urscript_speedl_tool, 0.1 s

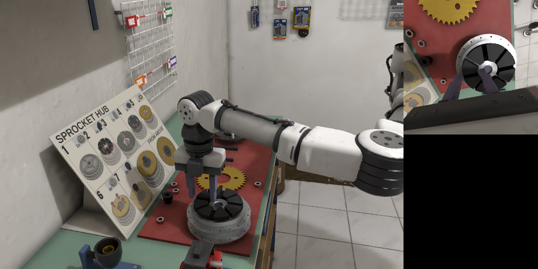R -23 468 666, 1 100 0, 95 0 -32, 43. Base. Camera 558, -2 42 91, 100 5 0

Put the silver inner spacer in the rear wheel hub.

speedl(in_tool([0.149, 0.021, -0.037, 0.16, -0.06, 0.66]), a=5)
rq_move(173)
set_base([0.000, 0.000, 0.00])
